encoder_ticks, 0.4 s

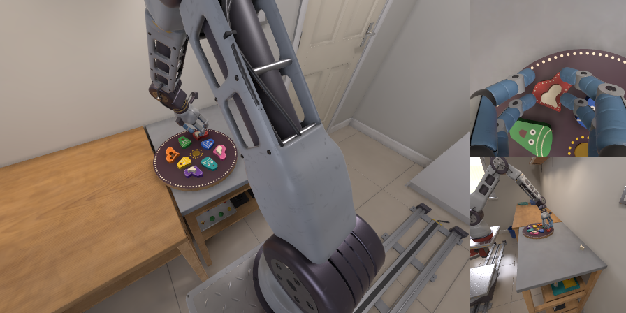R joints -6 36 103 139 -36 6, 915 -32 56, 23 -36 -90, -83 -55 1, 29, tips 18 -22 146, 18 23 147, -18 24 147, -18 -24 147. Torso joints 344. Camera 303 149 517, 60 -36 -72, -51 -86 0
1978,2459,3225,3626,1640,2112,29,18,-22,146,18,23,147,-18,24,147,-18,-24,147,344

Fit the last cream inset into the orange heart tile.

2024,2458,3182,3640,1626,2042,13,18,-14,144,18,8,143,-18,10,142,-18,-10,143,344
